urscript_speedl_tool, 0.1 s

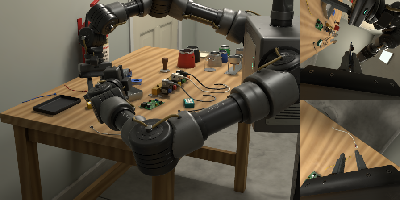R -188 524 1453, 6 98 -20, -94 -1 -35, 30. L -81 414 1366, 26 -6 96, -17 -98 -2, 9. Base. Camera 634, 0 35 94, 100 1 0

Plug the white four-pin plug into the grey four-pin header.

speedl(in_tool([0.023, 0.044, 0.160, 0.10, -0.46, -0.29]), a=5) # right
rq_move(186) # right
speedl(in_tool([0.000, 0.000, 0.000, 0.00, 0.00, 0.00]), a=5) # left
rq_move(254) # left
set_base([0.000, 0.000, 0.00])
